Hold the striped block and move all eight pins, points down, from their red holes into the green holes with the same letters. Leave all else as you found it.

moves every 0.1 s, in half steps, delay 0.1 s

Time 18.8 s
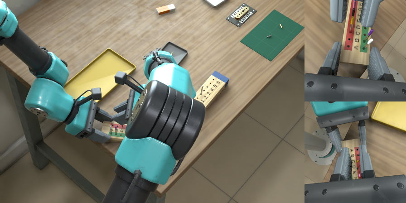C555 R493780437429570508511500599017 L486795432581557490488500401050

hold
hold
R500500500500500500483
hold
hold
hold
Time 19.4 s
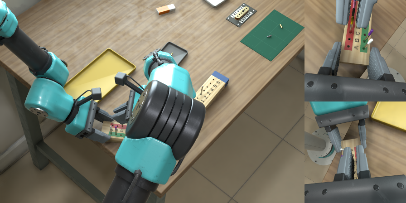C555 R493781436429570508512500599003 L486795432581557490488500401050

R500494500
R500482500
R500472502
R500470502
R500474494
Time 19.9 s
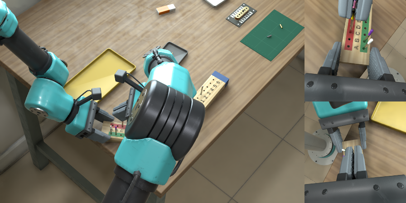C555 R493776437430570508512500599002 L486795432581557490488500401050

R499482480
R499492472
R496500470
R497506478
R499510488
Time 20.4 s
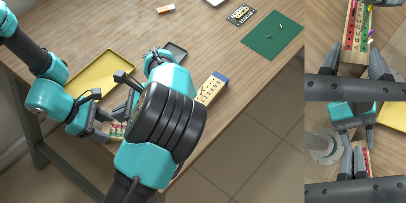C555 R493774431429570508512500599002 L486795432581557490488500401050

R500514494
R500520498
R500518500
hold
hold
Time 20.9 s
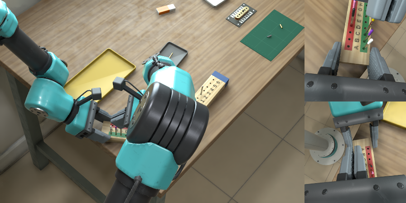C555 R493778430429570508512500599002 L486795432581557490488500401050

hold
R500510500
R500520500
R500516500
R500508500500500500515
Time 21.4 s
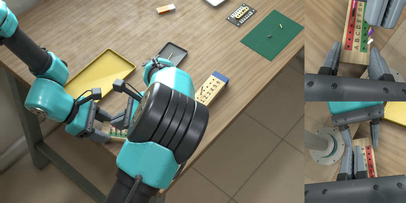C555 R493780430429570508512500599002 L486795432581557490488500401050

hold
hold
hold
R500498500
R500488500
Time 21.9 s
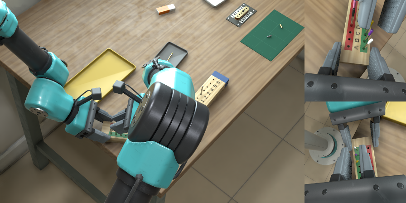C555 R493781430429570508512500599017 L486795432581557490488500401050

R502478502
R509480514
R513490525
R518498529
R517504527
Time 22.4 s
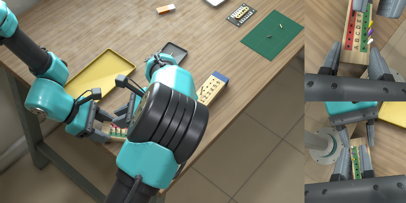C555 R494777433429570508511500599017 L486795432581557490488500401050

R511512515
R502518506
R500516500
R500512500
hold
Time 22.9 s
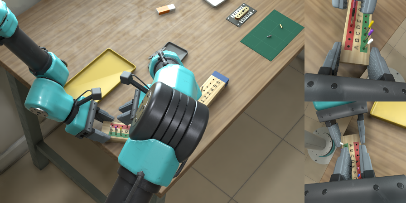C555 R497780436429570508511500599017 L486795432581557490488500401050

R500502500
hold
hold
R500500500500500500483
hold
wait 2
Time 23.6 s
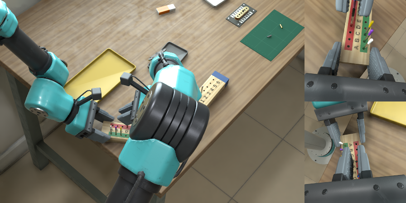C555 R497781436429570508512500599008 L486795432581557490488500401050

hold
hold
R500494500
R500482500
R500472500
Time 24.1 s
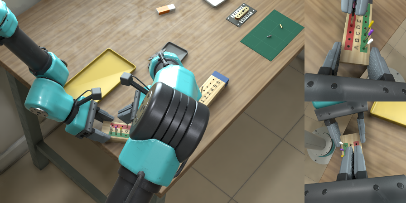C555 R497780436429570508512500599002 L486795433581557490488500401050

R500468500
R500474494
R499482480
R497492472
R497498472
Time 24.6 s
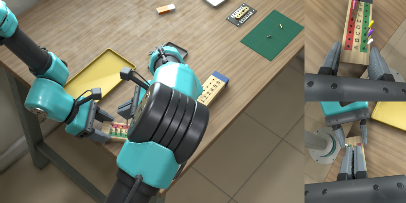C555 R496774434429570508512500599002 L486795432581557490488500401050

R499506478
R499510486
R500516496
R500520500
R500516500
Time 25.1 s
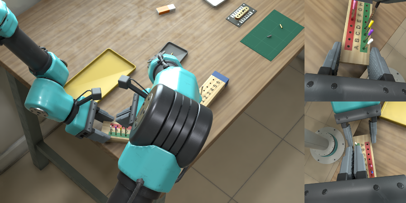C555 R496776429429570508511500599002 L486795432581557490488500401050

R500508500
hold
hold
R500512500
R500520500
